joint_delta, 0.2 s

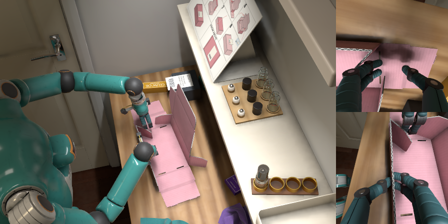R joints 34 -2 -17 96 28 -95 39, 446 42 46, 15 49 -86, 99 -9 12, 0, tips 0 -7 144, 12 7 146, -12 7 145. L joints 51 38 -38 89 51 -96 -52, 509 206 44, 10 1 -99, 8 100 2, 42, tips 0 30 145, 12 -28 146, -12 -30 146. Torso joints 480. Base. Camera 208 -948 1595, 21 58 -79, 91 -40 -6

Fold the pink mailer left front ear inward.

R497500496484495509495500t500522487i500481491m500483492 L517471488495501476525501t500500500i500498500m500500500 T499 B500500500
